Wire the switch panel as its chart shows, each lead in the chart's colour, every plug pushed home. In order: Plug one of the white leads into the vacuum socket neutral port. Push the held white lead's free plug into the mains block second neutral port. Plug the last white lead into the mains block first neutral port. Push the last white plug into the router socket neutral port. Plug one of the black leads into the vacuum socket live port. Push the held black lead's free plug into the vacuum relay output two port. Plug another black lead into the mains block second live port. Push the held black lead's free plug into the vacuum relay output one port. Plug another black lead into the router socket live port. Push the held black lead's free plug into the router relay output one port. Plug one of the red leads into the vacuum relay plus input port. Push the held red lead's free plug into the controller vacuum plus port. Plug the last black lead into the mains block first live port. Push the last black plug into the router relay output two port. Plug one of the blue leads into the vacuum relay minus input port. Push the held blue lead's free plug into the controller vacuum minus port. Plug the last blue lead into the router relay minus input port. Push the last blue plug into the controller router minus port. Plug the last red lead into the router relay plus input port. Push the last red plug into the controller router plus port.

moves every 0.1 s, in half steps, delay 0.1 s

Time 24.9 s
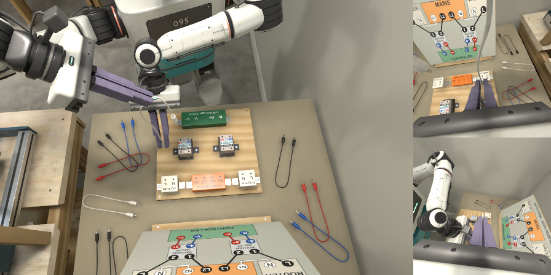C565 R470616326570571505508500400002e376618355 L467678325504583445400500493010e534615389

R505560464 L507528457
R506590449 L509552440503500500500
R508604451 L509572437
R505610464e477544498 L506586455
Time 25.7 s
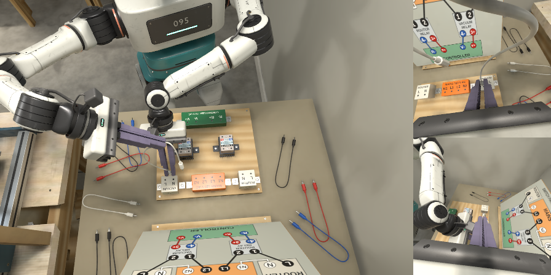C565 R472652314571571505508500400002e369634353 L469705310504584446400500493010e530632382

R500534500 L500536503
R498518501 L500518503
hold
R500500500 L500500500
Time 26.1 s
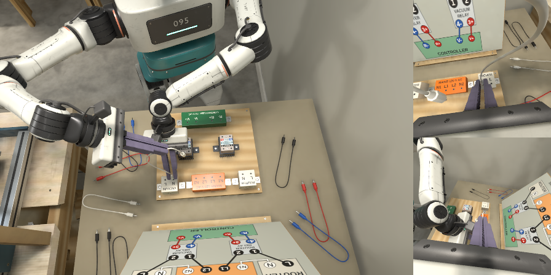C565 R472659314570571505508500400002e368636354 L469712310504584446400500493010e530635382

hold
hold
hold
hold
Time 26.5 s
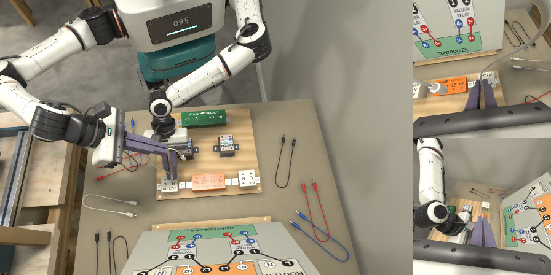C565 R472659314570571505508500400002e368636354 L469712310504584446400500493010e530635382

hold
hold
hold
hold
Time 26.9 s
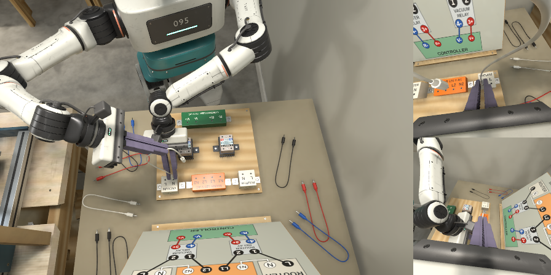C565 R472659314570571505508500400002e368636354 L469712310504584446400500493010e530635382

hold
hold
hold
hold
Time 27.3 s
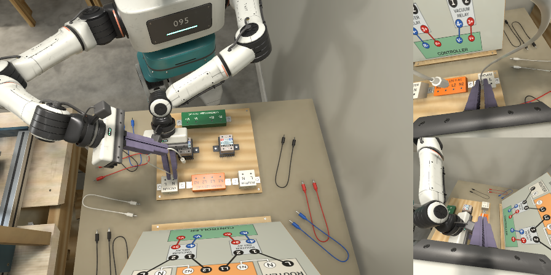C565 R472659314570571505508500400002e368636354 L469712310504584446400500493010e530635382

hold
L500506500503500500500
L499510498506500500500
L499512498
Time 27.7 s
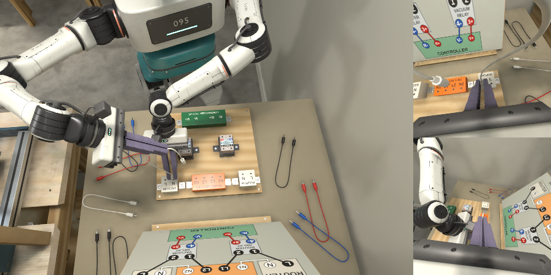C565 R472659314570571505508500400002e368636354 L469712310504584447400500493010e530635381

L500510500
L500510500
L500514500
L500516500
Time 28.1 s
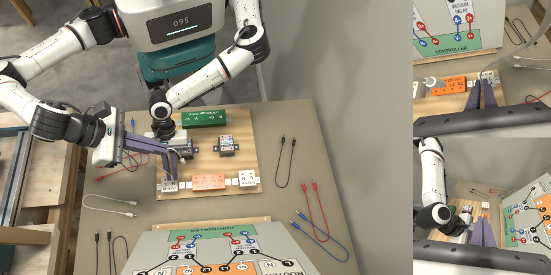C565 R472659314570571505508500400002e368636354 L469714310504585448400500493010e529637381

L500518500
L500518500
L500522500
L500524500
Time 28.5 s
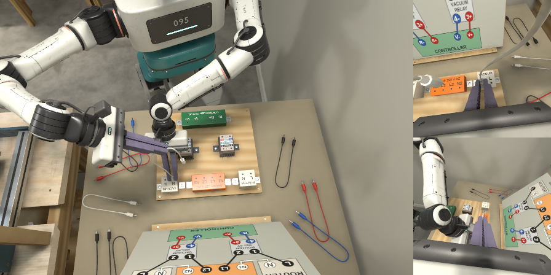C565 R472659314570571505508500400002e368636354 L469715310504585447400500493010e529637381

L500528500
hold
hold
L500518500503500500510
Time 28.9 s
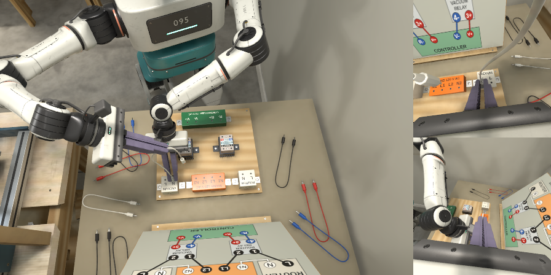C565 R472659315570571505508500400002e368636354 L469717310504584447400500493010e529638381

L500510500503500500509
L500502500500500500500
L500500500
hold
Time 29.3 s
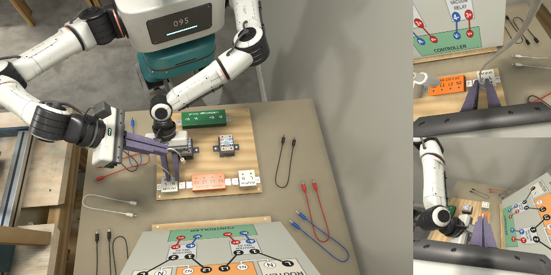C565 R472659314570571505508500400002e368636354 L469717310504584446400500493019e529638381

hold
L500496500
L501484510
L500470521
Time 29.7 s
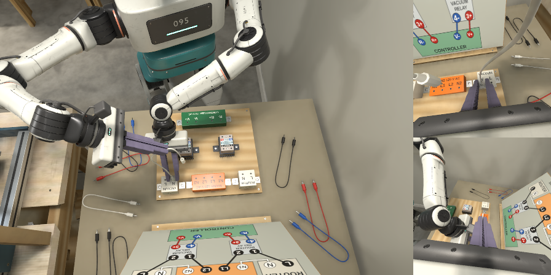C565 R472659314570571505508500400002e368636354 L469715311504584446400500493019e530637381

R501500507 L501458531
R499502514500502500500 L504452539499500498500
R499502520 L509444550
R500502524 L514436562
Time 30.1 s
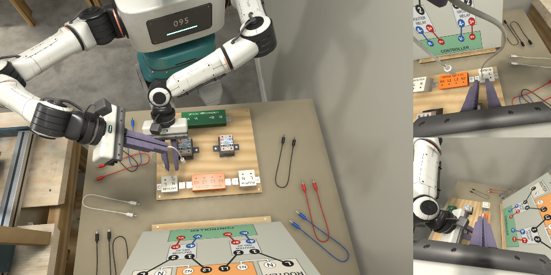C565 R472659317571571505507500400002e366636355 L470705320504584446400500493019e534628383

R501502526 L518428569
R501502528 L522426571500500500540
R499502527 L528432566500498500540
R501502523 L531440558503498500540
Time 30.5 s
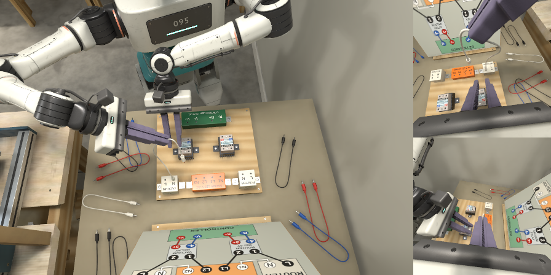C565 R472660323571571504507500400002e364637357 L474689335504583445400500493019e543617389

R502502517 L527456543503500500540
R501500513 L521470527502500499524
L512486514
R498500501
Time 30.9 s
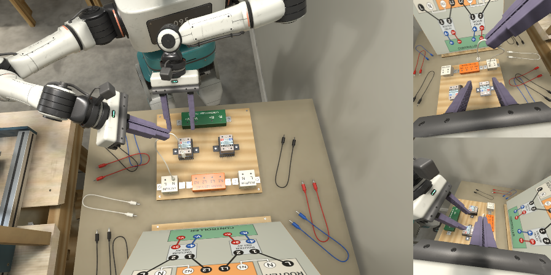C565 R472660325570571505507500400002e363637358 L479682341504584445400500493060e549612393

hold
hold
hold
hold
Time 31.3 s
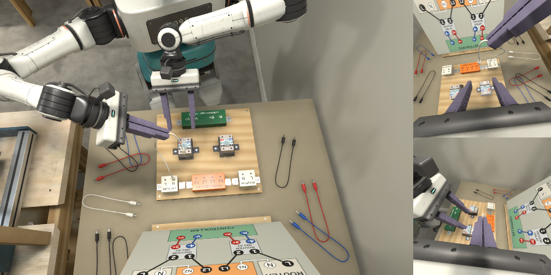C565 R472660325571571505507500400002e363637358 L479682341504584446400500492060e548612393

hold
hold
hold
hold
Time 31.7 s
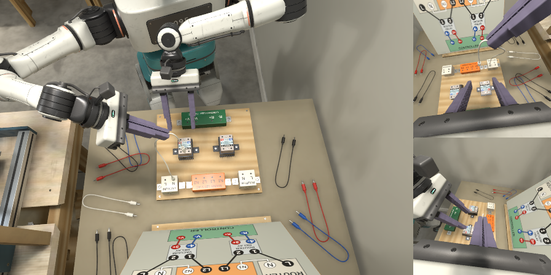C565 R472660325570571505507500400002e363637358 L479682341504584446400500492060e548612393

hold
hold
hold
hold
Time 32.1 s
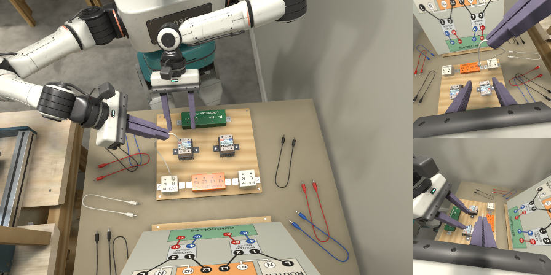C565 R472660325570571505507500400002e363637358 L479682341504584446400500492060e548612393

L503504473495500494474
L506510449491500487468
L506512439490500485500
L506508439492502488500
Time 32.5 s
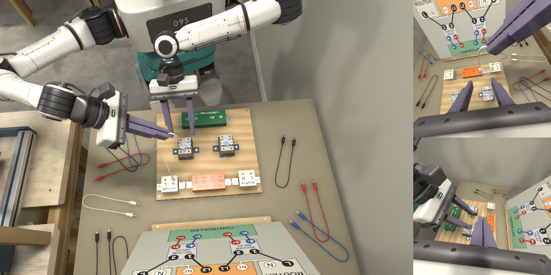C565 R472660325570571505507500400002e363637358 L480683334509581443400506492043e545613392

L504504446496502493500
L505502456497500497500
L503502476
L501500492
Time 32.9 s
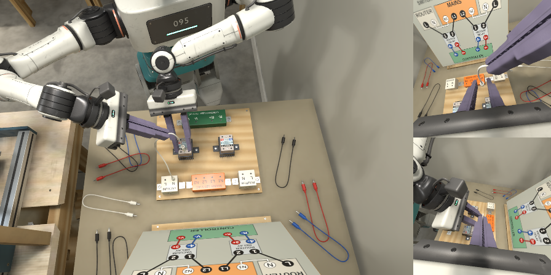C565 R472660325570571505507500400002e363637358 L481684324513579440401511492028e541615389

hold
L500500500500500500472
hold
hold
hold
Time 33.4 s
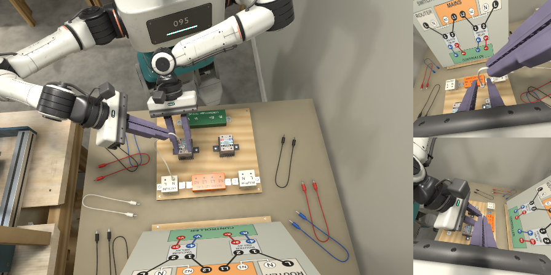C565 R472660325570571505507500400002e363637358 L481684323513579440401511493022e541616389

hold
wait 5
R508512485492492499500 L505506490500500503500
R517524467483482499500 L510512481501500504500
R525534449475476498500e527504476 L516518470504500507500
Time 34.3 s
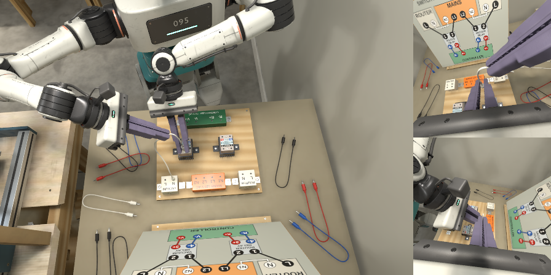C565 R472660324571571505509497400002e363637357 L481685323512579440401510493011e541616389

R529540438469472498500e536502471 L521522463505500509500
R532550433467468499500 L523530459504500510500
R530560431466466498500 L521538458504500510500
R527570440463466497500 L517548467504502507500
